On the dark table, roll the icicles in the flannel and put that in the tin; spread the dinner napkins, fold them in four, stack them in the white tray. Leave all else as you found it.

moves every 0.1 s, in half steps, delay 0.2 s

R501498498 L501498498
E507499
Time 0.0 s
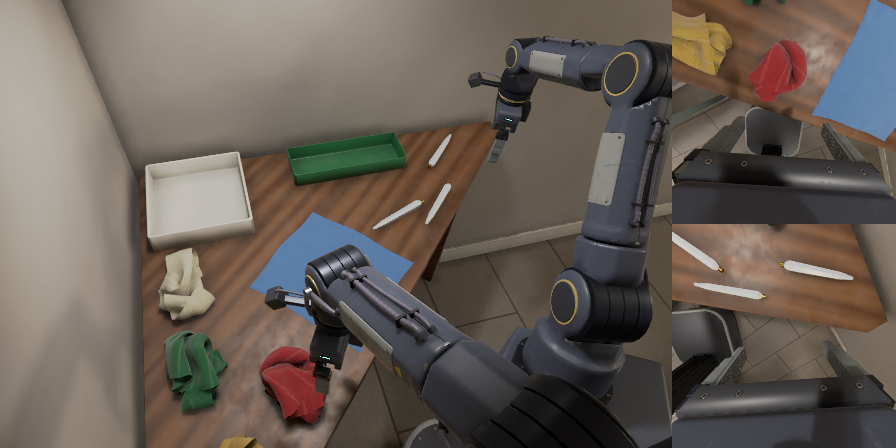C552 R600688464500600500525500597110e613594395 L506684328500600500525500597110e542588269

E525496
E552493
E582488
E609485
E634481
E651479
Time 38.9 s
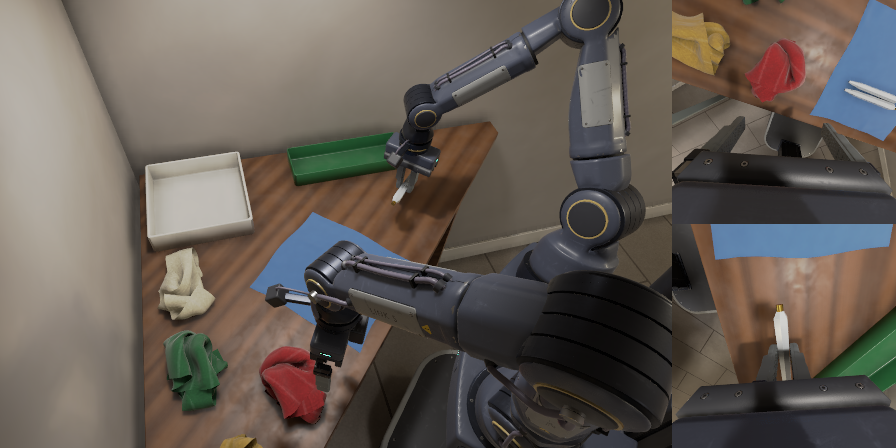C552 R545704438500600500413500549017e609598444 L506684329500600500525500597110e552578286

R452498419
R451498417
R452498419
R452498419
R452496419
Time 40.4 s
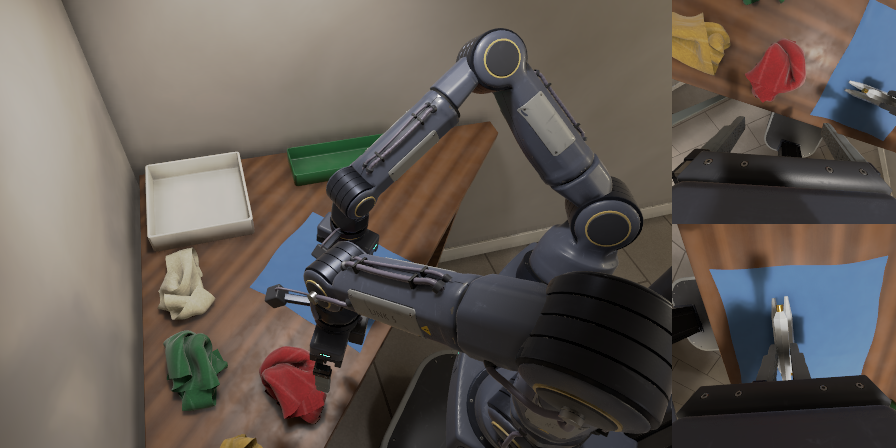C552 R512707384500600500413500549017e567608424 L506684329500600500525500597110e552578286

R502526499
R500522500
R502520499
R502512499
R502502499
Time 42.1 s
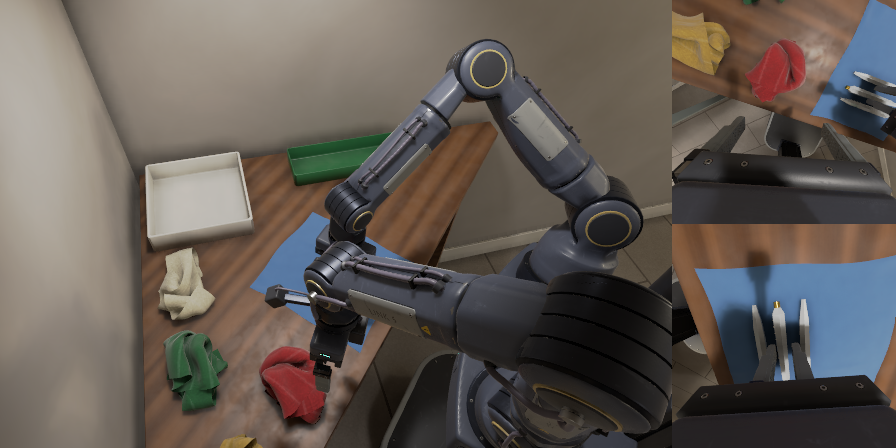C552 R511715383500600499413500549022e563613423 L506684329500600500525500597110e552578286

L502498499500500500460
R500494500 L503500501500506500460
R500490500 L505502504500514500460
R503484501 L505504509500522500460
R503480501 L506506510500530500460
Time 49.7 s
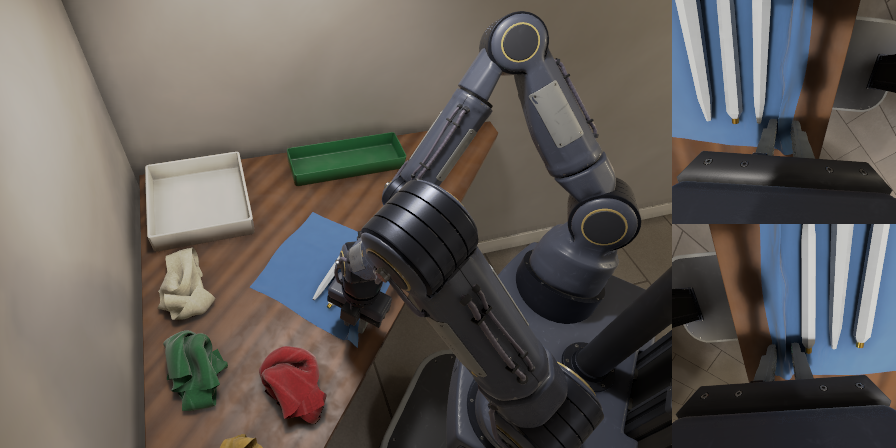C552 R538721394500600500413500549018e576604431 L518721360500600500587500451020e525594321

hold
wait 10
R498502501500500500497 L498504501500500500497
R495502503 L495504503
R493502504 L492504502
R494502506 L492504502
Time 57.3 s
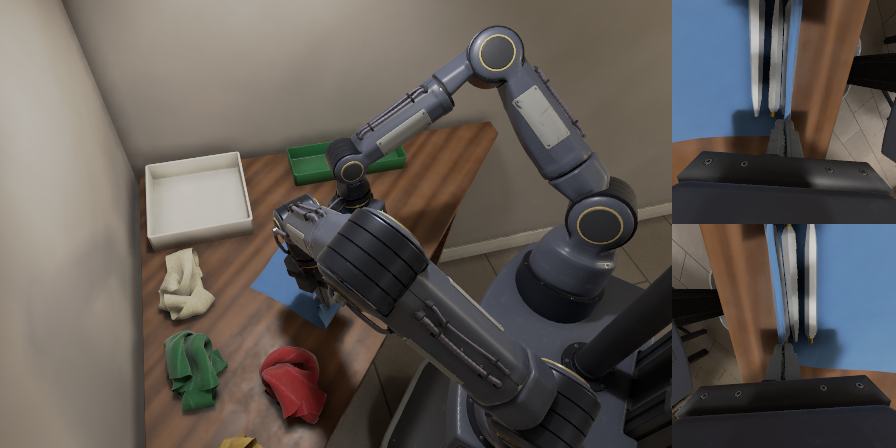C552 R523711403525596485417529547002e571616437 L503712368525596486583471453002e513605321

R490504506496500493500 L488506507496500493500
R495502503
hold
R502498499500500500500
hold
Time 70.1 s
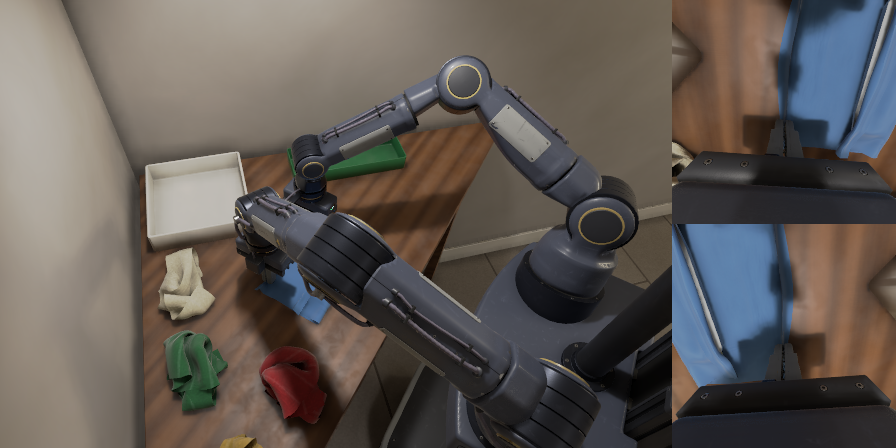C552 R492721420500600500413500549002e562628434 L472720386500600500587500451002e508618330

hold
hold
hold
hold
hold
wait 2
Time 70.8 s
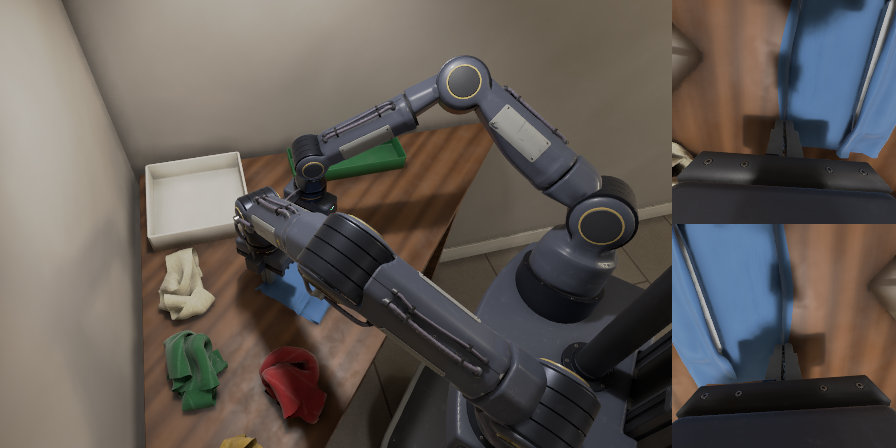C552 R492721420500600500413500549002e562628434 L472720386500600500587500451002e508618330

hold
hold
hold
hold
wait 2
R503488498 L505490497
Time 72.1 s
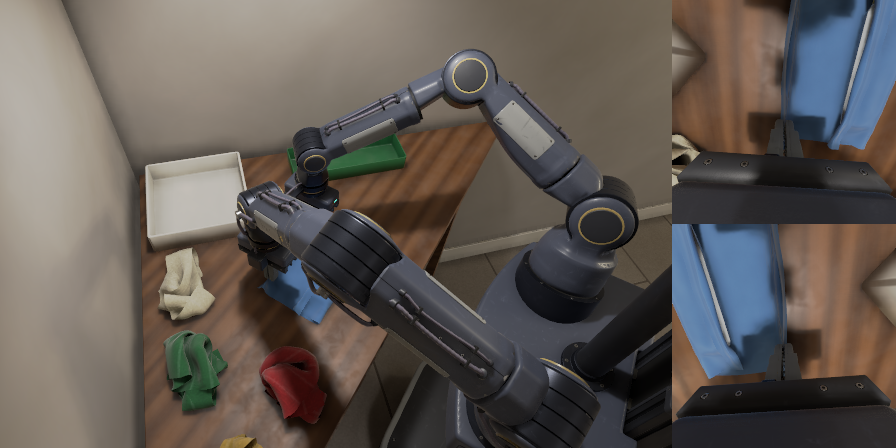C552 R493715419500600500413500549002e564624434 L474715384500600501587500451002e510614328

R525470488503500505500 L524470486503500505500
R526472485504500507500 L526472485503500505500
R528474484504500507500 L528474484504500507500
R530478483504500507500 L530480483504500507500
R531484482504500507500 L531484482504500507500
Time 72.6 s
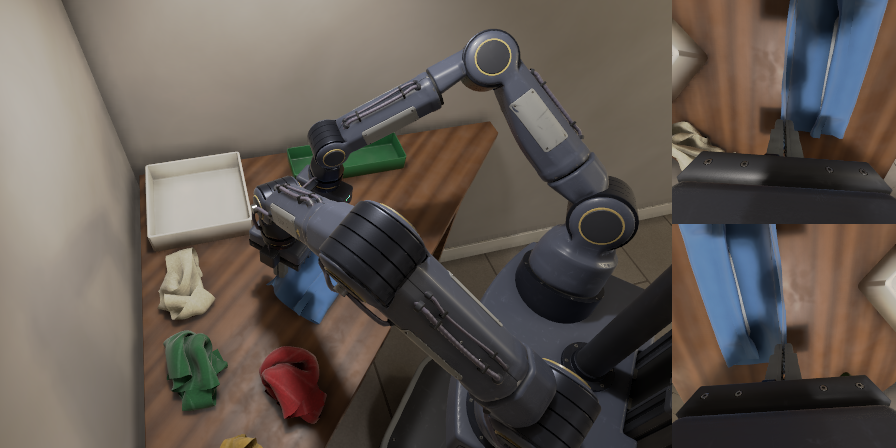C552 R499706416494600503413494549002e570613434 L480707381495600503587506451002e515604323

R531488482504500507500 L531486482505500509500
R532490484505500509500 L531490482505500509500
R533494481505500509500e523478496 L533494481504500507500
R533498481504500507500 L533498481504500507500
R530502483504500507500 L531502482504500507500
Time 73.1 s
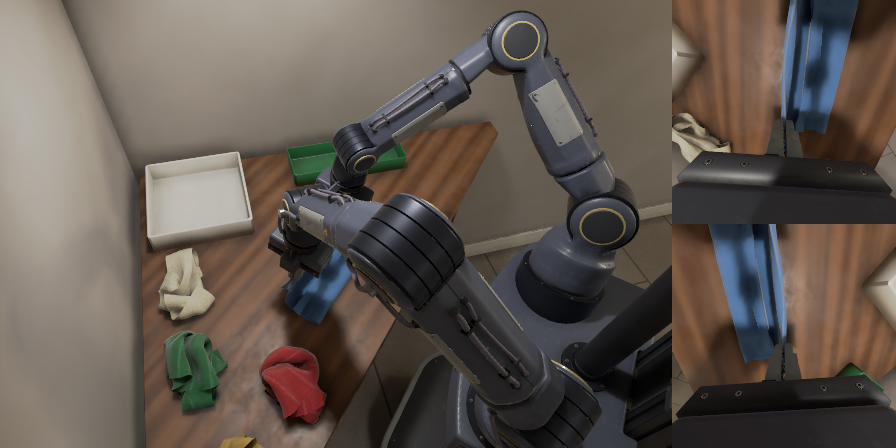C552 R508702411486599507414484549002e579603432 L489702376487599508586516451002e524594317

R530504483504500507500 L530504483504500507500
R530508483504500507500 L528508484504500507500
R529512486504500507500 L528512484504500507500
R526512485506500506500 L526514485504500507500
R523512487506500506500 L523514487504500507500
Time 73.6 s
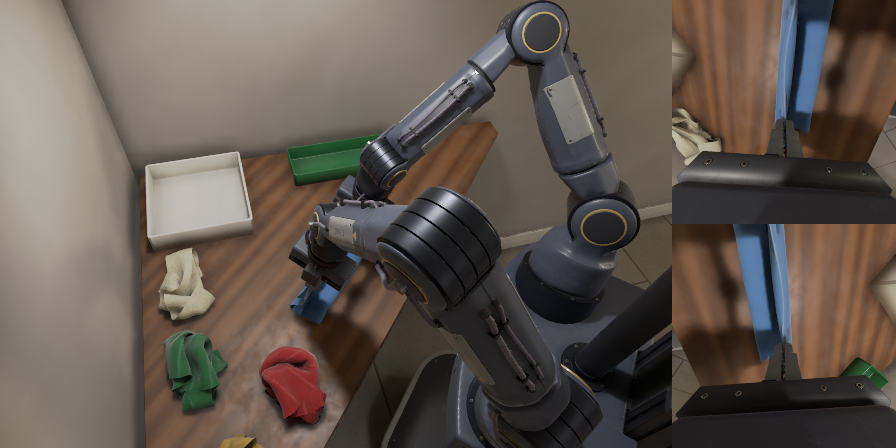C552 R515703407480597511415477548002e582599430 L496704372481597511585522452002e529590316

R519514489503500505500 L518512487501500506500
R520516491503500505500 L519514489501500506500
R518516492503500505500 L517516490504500507500
R517516490503500505500 L517516490504500507500
R516516491503500505500 L516516491503500505500
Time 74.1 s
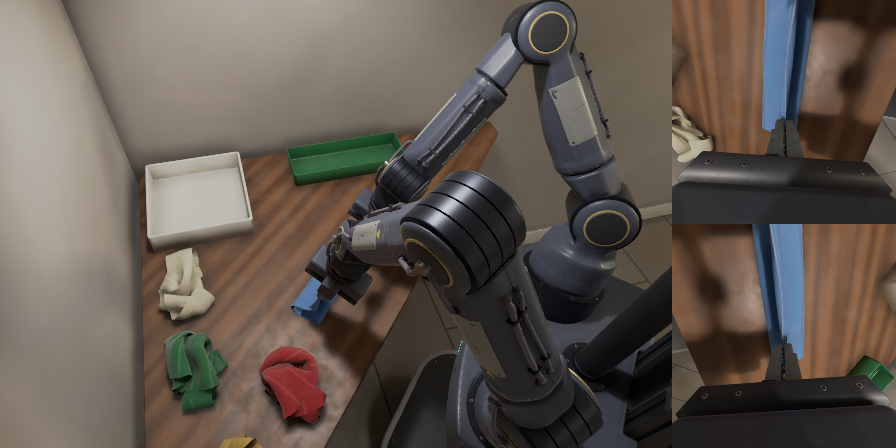C552 R521708404475596514417471547002e583596425 L502708369475596514583529453002e534587319

R514516492503500505500 L514516492503500505500
R514518492502500503500 L514518492
R512516493 L512516493
R509516495 L509516495
R509516495 L507518496
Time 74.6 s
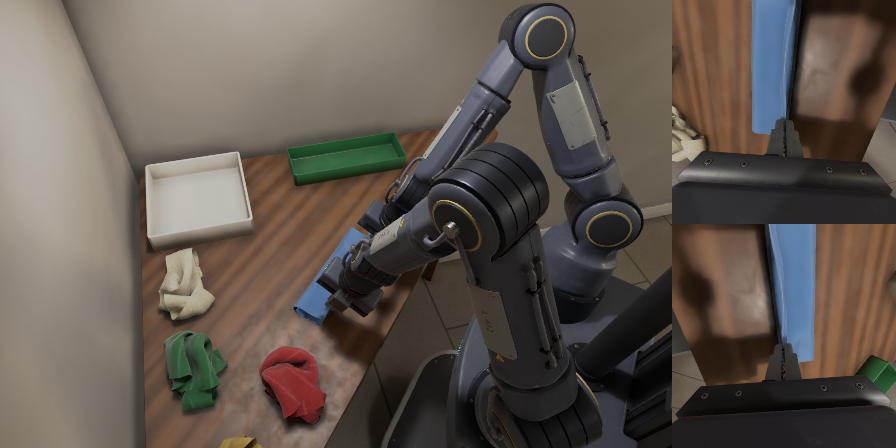C552 R525712401470594517418466546002e580596422 L506713367470594517582534454002e542587329

R509516495 L507518496
R507516496 L507514496
L504508495
hold
hold
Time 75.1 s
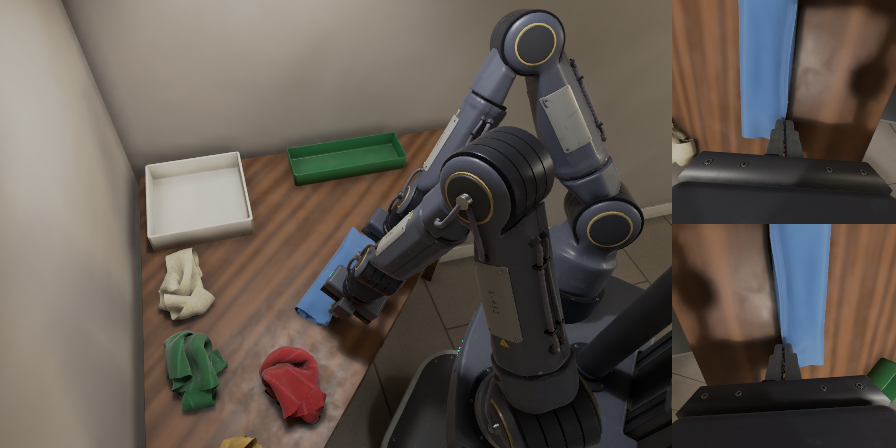C552 R527718400470594517418466546002e577598421 L508718366470594517582534454002e547589339

L502498499
R502500499
hold
hold
hold
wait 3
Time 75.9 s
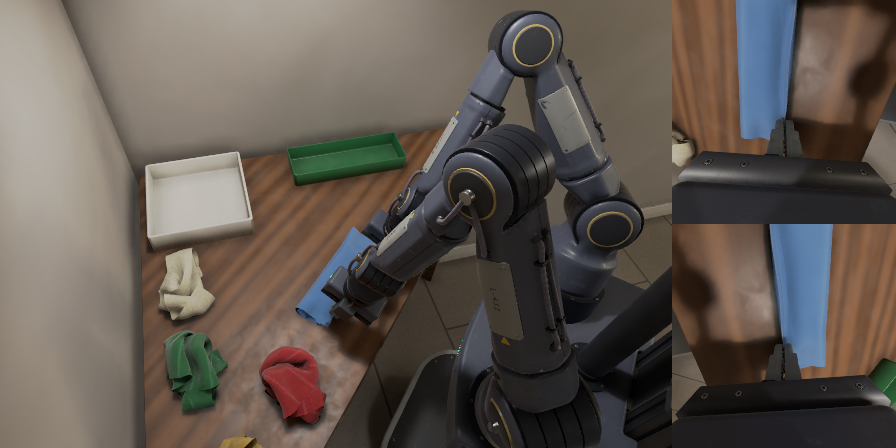C552 R527718400470594517418466546002e576598421 L508718365470594517582534454002e547589339

hold
hold
hold
hold
hold
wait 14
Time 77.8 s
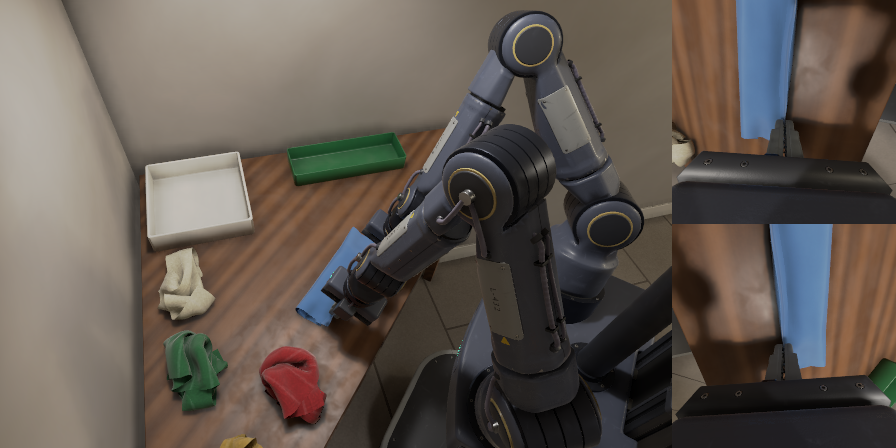C552 R527718400470594517418466546002e576598421 L508718365470594517582534454002e547589339

hold
hold
hold
hold
hold
R502498499500500500520 L502500499500500500520
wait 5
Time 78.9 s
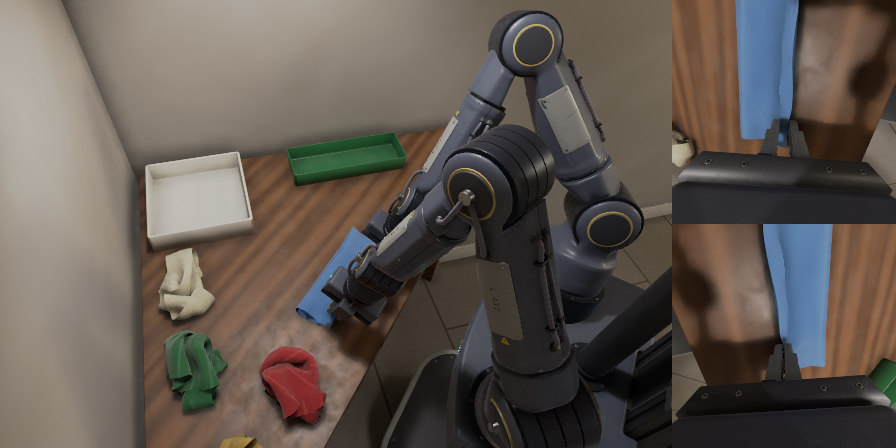C552 R527718400470594517418466546002e577598421 L508718365471594517582534454020e547589339

hold
hold
hold
R503500498499500498500 L503498498499500498500
R507500496498500497500 L507498496498500497500
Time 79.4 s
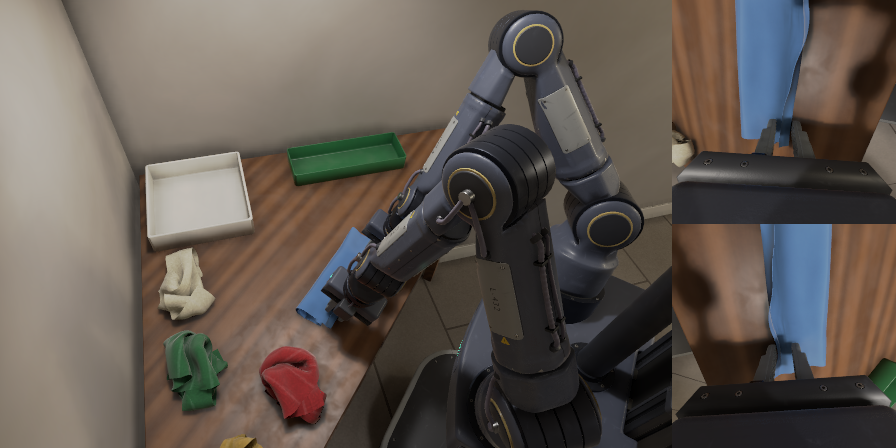C552 R527718400470594517418466546022e577598421 L508718365471594517582534454022e547589339

R509498495497500495500 L509500492497500495500
R510498494497500495500 L511500491497500495500
R510500494497500495500 L510500494496500493500
R510500494495500491500 L510502494495500491500
R512502493493500488500 L512502493494500490500
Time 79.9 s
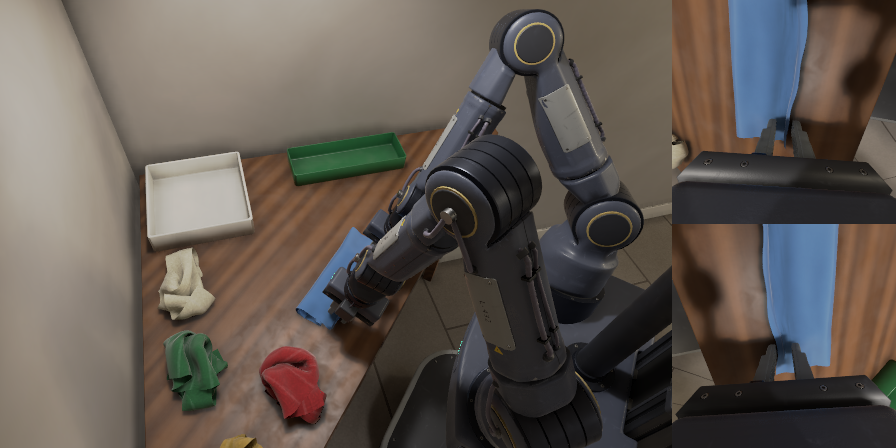C552 R529718399474595514417470547022e577598422 L510718364474596515583530453022e542589333

R516502491492500486500 L516502491492500486500
R516502488491500484500 L517502490490500483500
R519502489490500483500 L519500489490500483500
R517500490491500484500 L518498492493500483500
R517494490492500486500 L518494492494500485500
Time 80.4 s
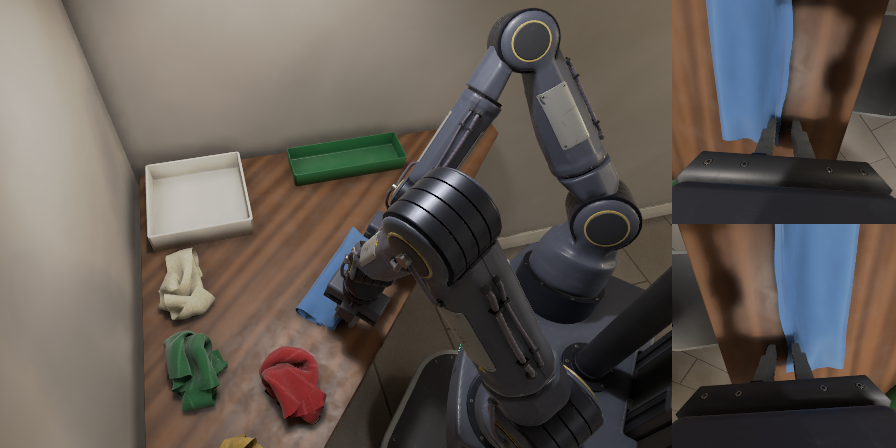C552 R533718397487599507414485549022e578600426 L513719362487599507586515451022e530591323

R516484491492500486500 L516484491493500488500
R510472494494500490500 L512472493494500490500
R509466495497500495500 L509468495496500493500
R505470497498500497500 L505470497498500497500
R504478500 L503478498
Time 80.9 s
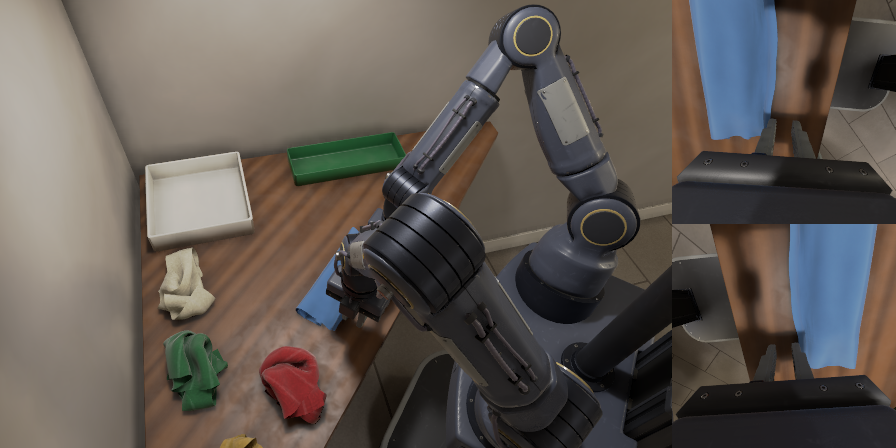C552 R536714395498600501413498549022e580601430 L517714360499600501587501451022e525592315

hold
hold
hold
L500498500
R496498497500500500540 L499496498
R485496494500500500540 L496488489500498500500
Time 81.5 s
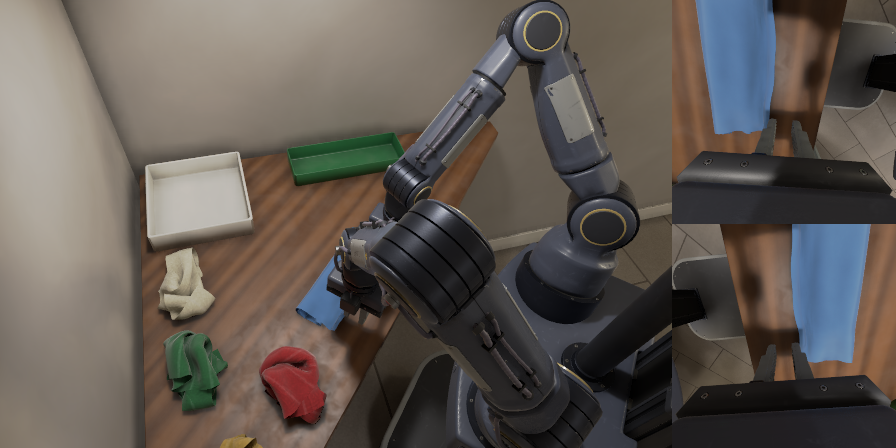C552 R537711395500600500413500549022e583600431 L517711360500600500587500451022e526591312

R469492490500500500540 L490478478500494500500
R447486484500500500540 L482462464500492500500
R429482480500500500540 L475450452500490500500
R423484477500500500540 L469446442500488500500
R428492478 L466450436500486500500
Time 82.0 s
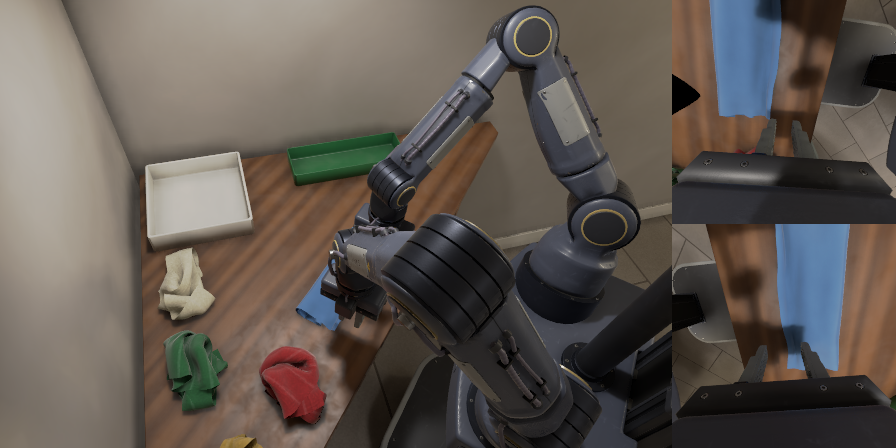C552 R527708392500600500413500549055e579602430 L514704354500600500589500455022e529588306

R441500485 L466458436500484500500
R454508492 L468464440500482500500
R469516494 L477476455499486498500
R485520497 L486486471498490501500
R495524498 L490492483498494501500
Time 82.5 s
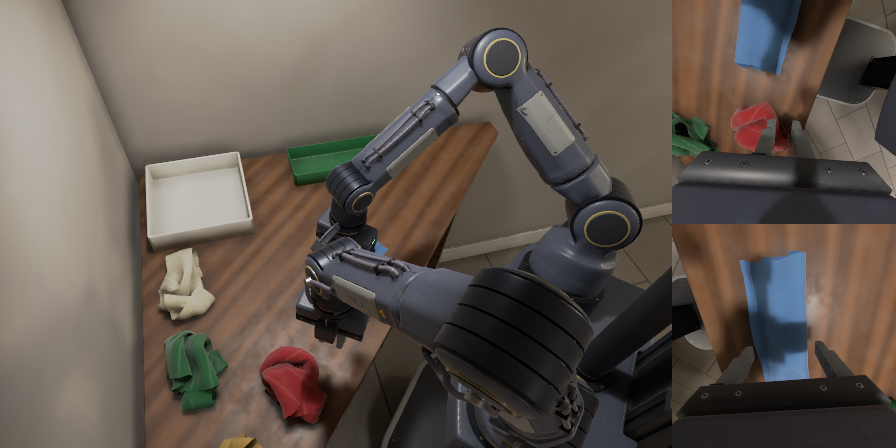C552 R511708388500600500413501549087e568609425 L505693338500600501595500468022e538583289

R500526500e487520505 L495494487500496500500
R500526500 L496494489500496500500
R501528502 L496496489500496500500
R503526501 L497496490500496500500
R503522501 L498496492
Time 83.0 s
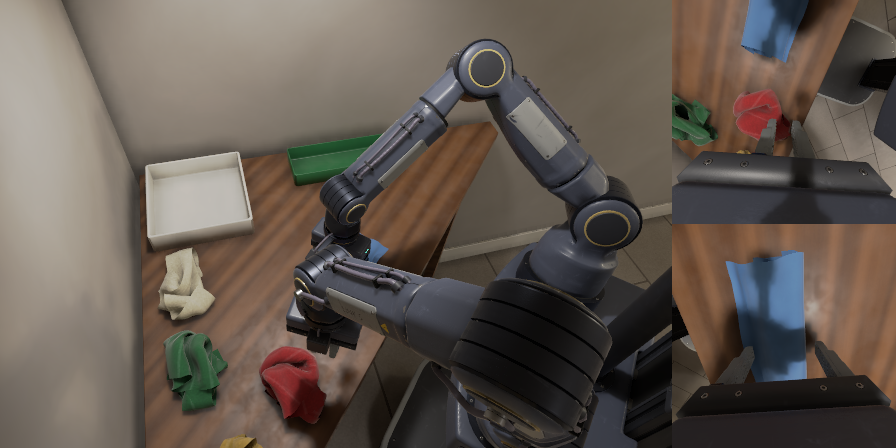C552 R509717388500600500413500549087e563614425 L502691333500600500597500474022e540582286

R502510499
hold
L502498499
hold
R503498501500500500497
R501498502
R499500503
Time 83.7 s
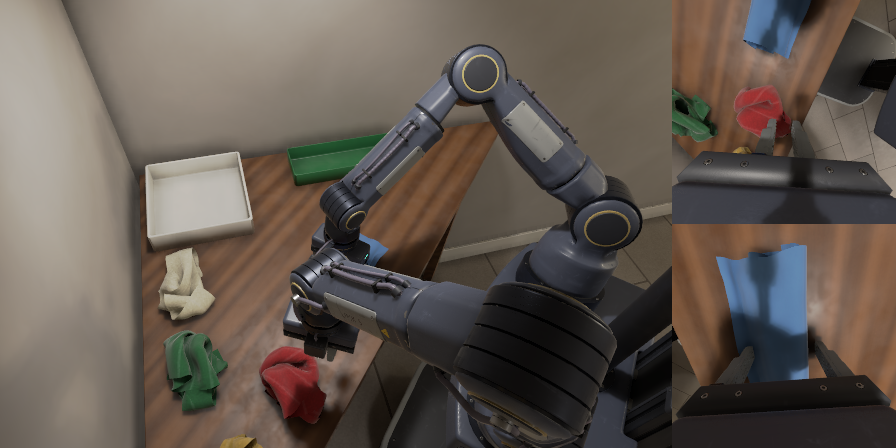C552 R509720388500600500413500549087e562616424 L501691332500600500597500475022e541582285

R498500501500500500497
hold
R501498502500500500497
hold
R503498501500500500497
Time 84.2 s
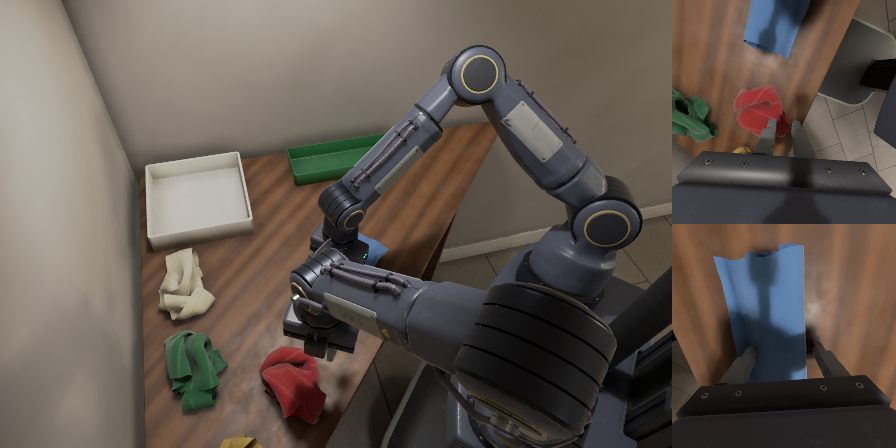C552 R508720388500600500413500549081e562616424 L501691332500600500597500475022e541582285

R502498499
R502498499501500502497
hold
R503500501500500500497
hold
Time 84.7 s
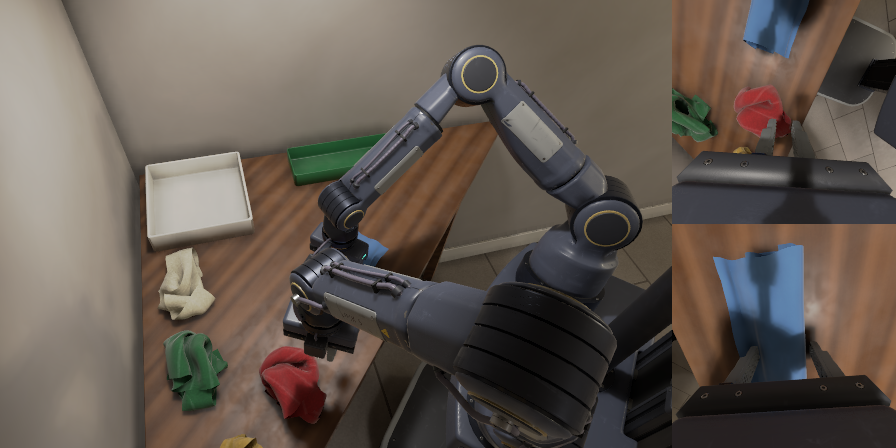C552 R508720388500600500413500549072e562616424 L501691332500600500597500475022e541582285

R502498499500500500497
R502498499
R500498500500500500497
hold
R503500501500500500497
